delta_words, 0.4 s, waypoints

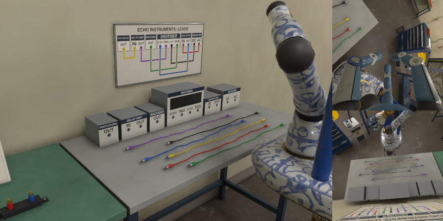R 560 141 1178, 64 63 44, 74 -34 -58, 25, tips 0 -24 146, 17 9 146, -17 9 146. Base. Camera 1435, 1 33 95, 100 -2 0

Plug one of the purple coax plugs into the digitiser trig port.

R left 1 near 2 tipaway 0 open 5t500501500i503502501m497502501 B501499501
